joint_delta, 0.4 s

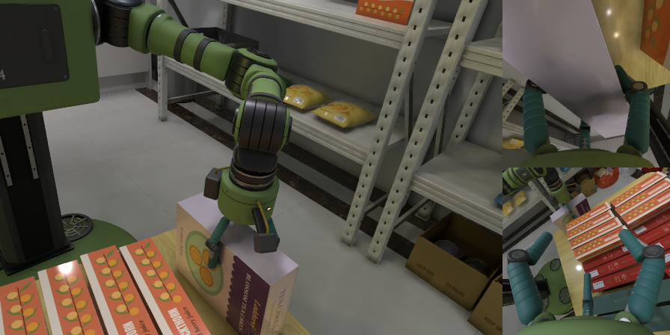R joints 48 53 -13 94 -69 86 -52, 515 -229 854, 27 84 -47, 96 -22 16, 102. L joints 76 32 -75 81 -100 98 47, 529 162 635, -7 -1 -100, -1 -100 1, 84. Torso joints 446. Camera 834 -163 1054, -58 64 -51, 69 72 12

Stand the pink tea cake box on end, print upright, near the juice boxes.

R499500501501500500500501 L527553522632485504571498
